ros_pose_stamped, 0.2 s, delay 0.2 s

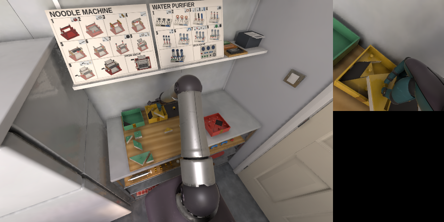R 712 -65 937, -2 -1 -100, 100 1 -2, 2, tips 15 34 124, 16 57 126, 6 44 69, -10 40 61, -21 40 55. Base. Camera 18 126 1698, 63 -23 -74, -34 -94 0
pose: {position: {x: 0.7121, y: -0.0650, z: 0.9373}, orientation: {x: -0.704, y: -0.710, z: 0.009, w: 0.002}}
gripper: {position: 0.0016}
thumb: {thumb_x: 0.0150, thumb_y: 0.0337, thumb_z: 0.1244}
index: {index_x: 0.0162, index_y: 0.0568, index_z: 0.1260}
middle: {middle_x: 0.0065, middle_y: 0.0437, middle_z: 0.0687}
ring: {ring_x: -0.0095, ring_y: 0.0404, ring_z: 0.0612}
little: {little_x: -0.0211, little_y: 0.0402, little_z: 0.0553}
base: {forward: 0.0000, left: 0.0000, turn_left: 0.000}

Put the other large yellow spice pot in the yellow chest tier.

pose: {position: {x: 0.7520, y: -0.0917, z: 0.9348}, orientation: {x: -0.660, y: -0.751, z: -0.001, w: 0.002}}
gripper: {position: 0.0000}
thumb: {thumb_x: 0.0160, thumb_y: 0.0385, thumb_z: 0.1233}
index: {index_x: 0.0171, index_y: 0.0518, index_z: 0.1240}
middle: {middle_x: 0.0064, middle_y: 0.0437, middle_z: 0.0689}
ring: {ring_x: -0.0096, ring_y: 0.0405, ring_z: 0.0611}
little: {little_x: -0.0208, little_y: 0.0402, little_z: 0.0552}
base: {forward: -0.0002, left: 0.0002, turn_left: 0.000}
